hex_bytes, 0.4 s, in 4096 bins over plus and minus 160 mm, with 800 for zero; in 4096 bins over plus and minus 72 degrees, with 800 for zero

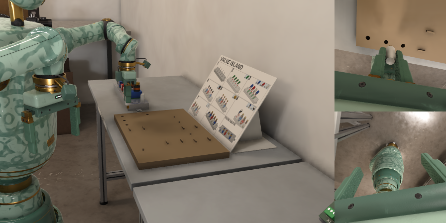R -250 339 733, 0 100 0, -56 0 -83, 110. L -146 426 1314, 0 100 -1, 31 -1 -95, 18. Base. Camera 520, 1 34 94, 100 -3 0

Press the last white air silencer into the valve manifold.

8008008008008008000009912FF7BF7FB804802FFF800800800
